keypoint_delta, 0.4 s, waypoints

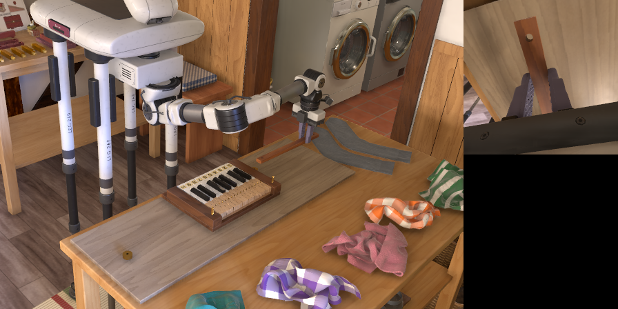R 327 930 1767, 0 100 0, 70 0 -72, 21. Base. Camera 1043, 3 50 87, 100 -7 0

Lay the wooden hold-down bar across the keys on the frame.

R418495368503500495495500504 B500500500
